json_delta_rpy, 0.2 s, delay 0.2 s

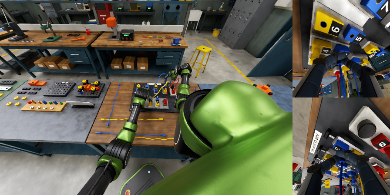R 566 -666 92, 18 40 -90, -98 3 -18, 0, tips 0 -8 144, 12 -4 142, -12 14 147. L 531 -428 92, 4 -52 -85, 94 -28 22, 0, tips 0 6 142, 12 3 142, -12 -14 147. Base. Head -38 48. Camera 94 -51 732, 52 -41 -75, -61 -79 0

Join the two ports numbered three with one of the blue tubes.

{"right": {"position": {"x": 0.0, "y": 2.3, "z": 8.6}, "rotation": {"roll": -4.0, "pitch": 1.5, "yaw": 0.0}, "grip": 0.03, "thumb": {"thumb_x": 0.0, "thumb_y": -1.7, "thumb_z": 0.3}, "index": {"index_x": 0.0, "index_y": 3.1, "index_z": 0.3}, "middle": {"middle_x": 0.0, "middle_y": 2.3, "middle_z": 0.4}}, "left": {"position": {"x": -0.4, "y": -0.2, "z": 4.8}, "rotation": {"roll": 4.7, "pitch": 0.5, "yaw": 0.0}, "grip": 0.15, "thumb": {"thumb_x": 0.0, "thumb_y": 3.8, "thumb_z": 1.5}}}
